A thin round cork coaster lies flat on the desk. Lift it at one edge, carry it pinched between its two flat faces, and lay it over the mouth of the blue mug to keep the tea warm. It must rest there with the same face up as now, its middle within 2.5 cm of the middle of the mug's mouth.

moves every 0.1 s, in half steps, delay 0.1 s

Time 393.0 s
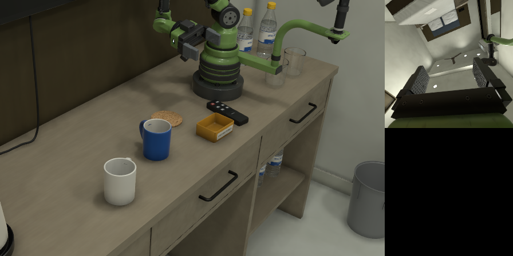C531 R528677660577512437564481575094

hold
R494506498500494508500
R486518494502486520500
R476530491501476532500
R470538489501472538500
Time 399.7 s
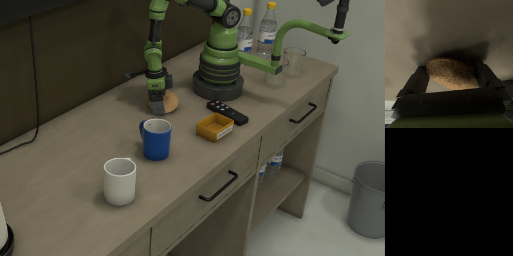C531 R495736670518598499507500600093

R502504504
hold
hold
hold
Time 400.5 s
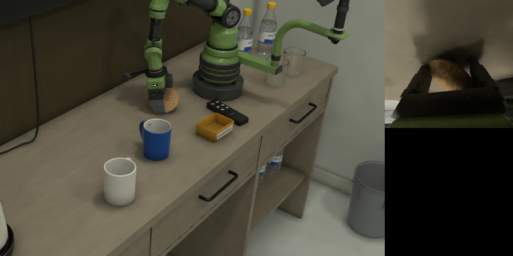C531 R495735670518598499508500600083

R502492502
R502490500496500500487
R500492500494500502500
R500492498492500502493
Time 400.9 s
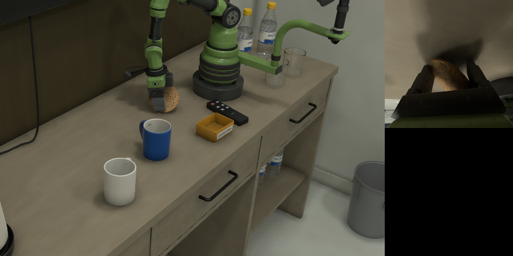C531 R495734671518598498508500600069

R500490498490500502500
R500488498490500500490
R500484498486500500491
R500482496484500502505
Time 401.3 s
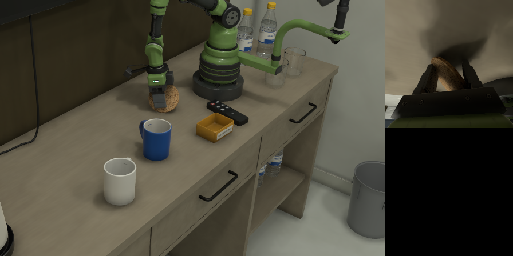C531 R495732670518598493508505600052

R500476494480500502500
R500472494474500501500
R500466494468500501500
R500462496460500503500
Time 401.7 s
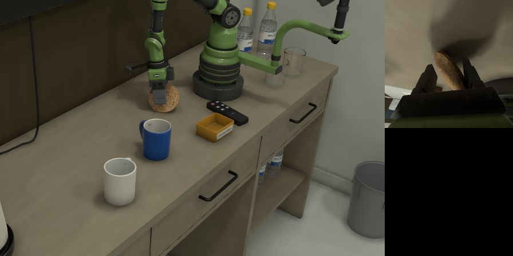C531 R495729670517597484508515599057

R500460500454500505500
R498460504450500507500
R498466504448500507500
R498472500450500507500
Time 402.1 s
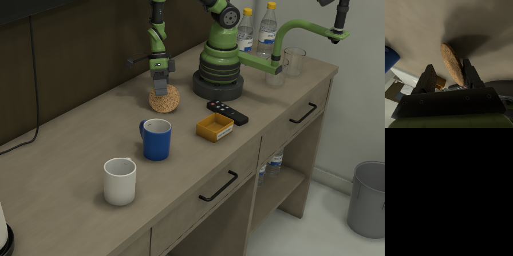C531 R495723669516591462508537592057

R498482498464500505500
hold
hold
R500498500498498500460
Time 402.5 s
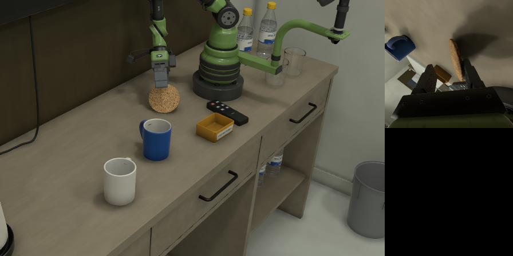C531 R495719669513581442507557582057

R500500500498498500460
R500500500500500500460
R500500500500500500477
hold
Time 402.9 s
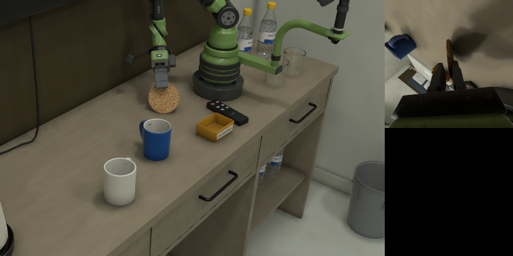C531 R495719669513580442506558581017

hold
hold
hold
R501460476492502502500
R501422450484502504500
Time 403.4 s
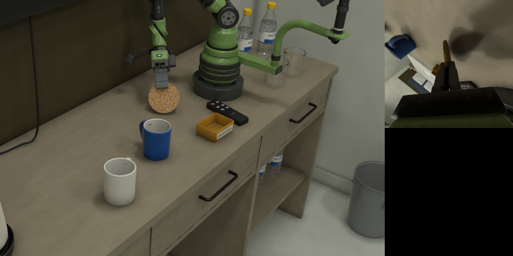C531 R495719669513580442506558581005

R502398418478504505500
R502398398474504507500
R503410380474504507500
R503422370472504507500
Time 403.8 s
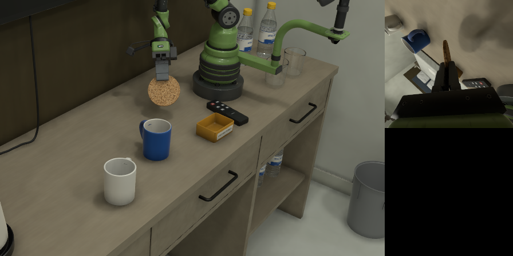C531 R495707660510575435506565576005

R503438360472504507500
R503452354472504507500
R504468350472504507500
R504482348470506507500
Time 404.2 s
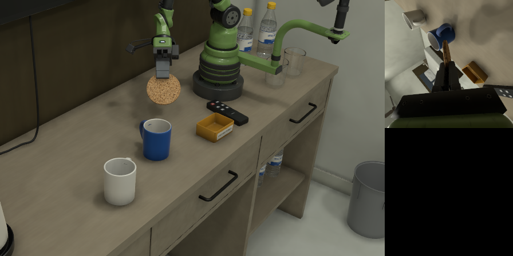C531 R495696639506566425505575566005

R504502350466506509500
R503520358466506509500
R503532392472504509500
R502534428482504506500
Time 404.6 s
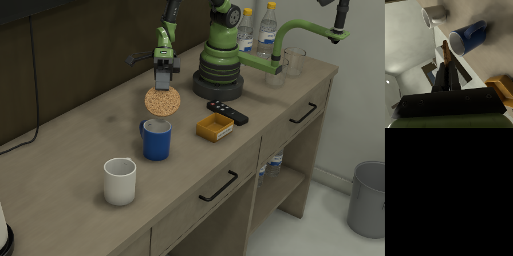C531 R496695615501552415503585552005

R501524464
hold
hold
hold
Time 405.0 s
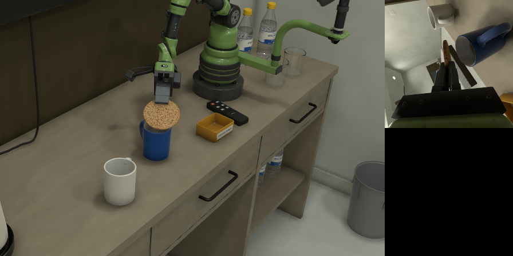C531 R496699606498546411501589546005

hold
R488504508
R480508514500500502500
R480516512
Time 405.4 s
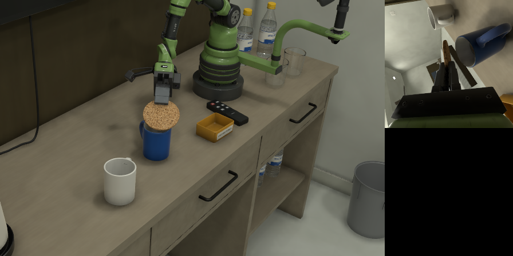C531 R495700606498546411501589545005

R486522506
R494526498
R498522494
R500516496
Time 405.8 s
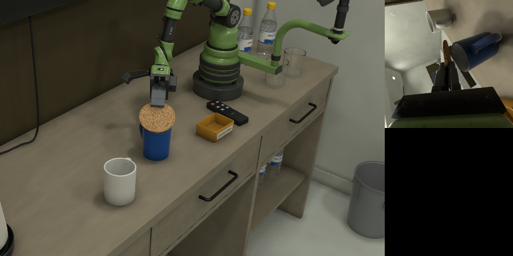C531 R493703607498545411501589545005

hold
hold
hold
R500502502500500500540
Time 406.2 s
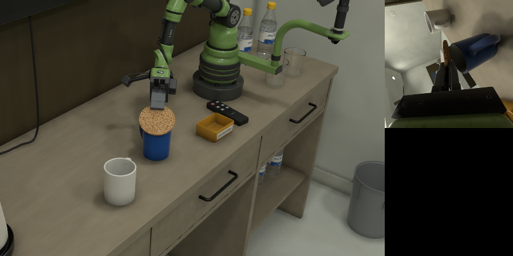C531 R493704607498545411501589545005

R500504506500500500540
R500504508500500500528
R500504512
R502510518
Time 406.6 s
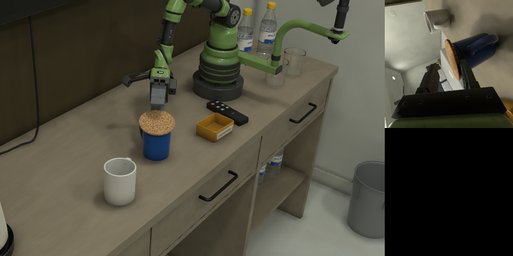C531 R493705608498545411501589545048

R501512528
R501498548
R501472564500500500540
R500442572500500500540
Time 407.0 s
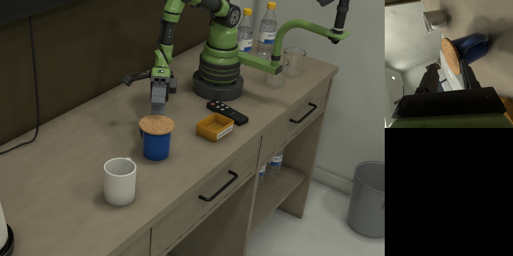C531 R493705613498545411501589545058

R502428566500500500525
R503440546
R503464526
R502486510
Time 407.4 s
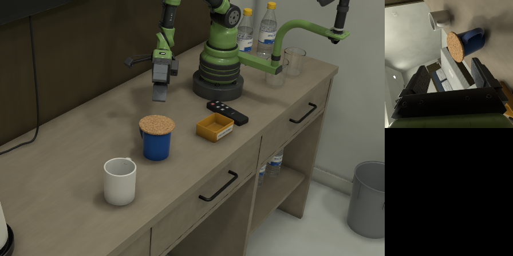C531 R493696622498545411501589545088

hold
hold
hold
hold
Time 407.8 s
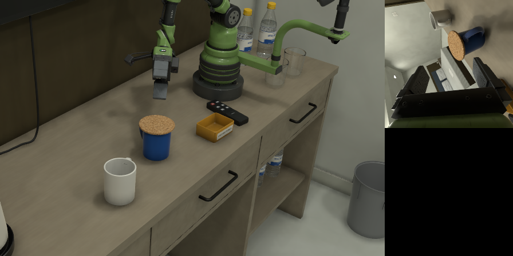C531 R494695623498545411501589545094

hold
hold
hold
hold
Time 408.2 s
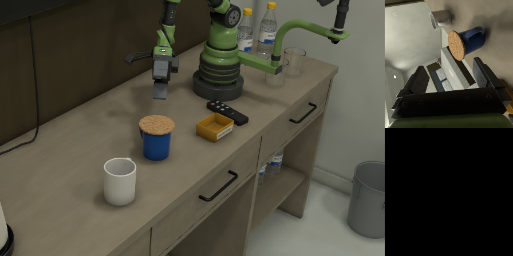C531 R494695623498545411501589545094

hold
hold
hold
hold
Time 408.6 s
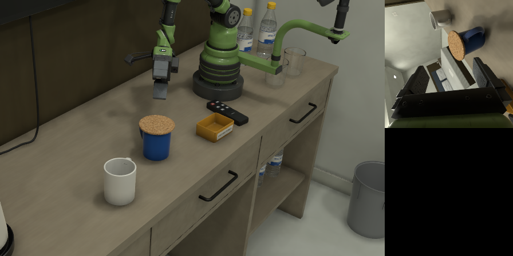C531 R494695623498545411501589545094

done
